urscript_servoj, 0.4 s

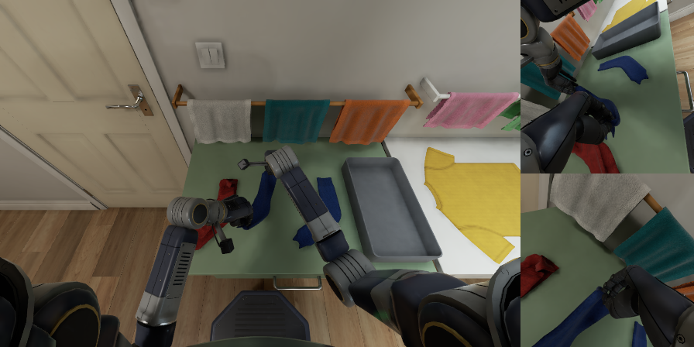R joints -10 24 -19 80 -9 -70 27, 548 -36 923, -1 0 -100, 100 5 -1, 0, tips 17 50 119, 23 60 125, 4 55 124, -13 53 122, -27 55 109. L joints 4 -8 -16 113 21 -77 -40, 357 57 924, -1 0 -100, -62 79 0, 0, tips 13 -49 121, 23 -56 126, 2 -56 126, -12 -49 122, -28 -50 110. Torso joints 708. Base. Head 0 55. Camera 105 1 1559, 57 0 -82, 0 -100 0
servoj([-0.1760, 0.4185, -0.3249, 1.3967, -0.1505, -1.2198, 0.4730]) # right
rq_move(255) # right
set_thumb([0.017, 0.050, 0.119]) # right
set_index([0.023, 0.060, 0.125]) # right
set_middle([0.004, 0.055, 0.124]) # right
set_ring([-0.013, 0.053, 0.122]) # right
set_little([-0.027, 0.055, 0.109]) # right
servoj([0.0713, -0.1369, -0.2865, 1.9668, 0.3732, -1.3390, -0.6944]) # left
rq_move(255) # left
set_thumb([0.013, -0.049, 0.121]) # left
set_index([0.023, -0.056, 0.126]) # left
set_middle([0.002, -0.056, 0.126]) # left
set_ring([-0.012, -0.049, 0.122]) # left
set_little([-0.028, -0.050, 0.110]) # left
set_torso([0.708])
set_base([0.000, 0.000, 0.0000])
set_head([-0.0005, 0.9607])

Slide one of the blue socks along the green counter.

servoj([-0.0904, 0.3765, -0.2920, 1.4677, -0.1055, -1.2266, 0.3509]) # right
set_thumb([0.019, 0.069, 0.108]) # right
set_index([0.020, 0.040, 0.117]) # right
set_middle([0.005, 0.049, 0.121]) # right
servoj([-0.0085, -0.0895, -0.3870, 1.9460, 0.2862, -1.2993, -0.5277]) # left
set_thumb([0.019, -0.073, 0.107]) # left
set_index([0.020, -0.035, 0.116]) # left
set_middle([0.004, -0.044, 0.120]) # left
set_ring([-0.012, -0.048, 0.122]) # left
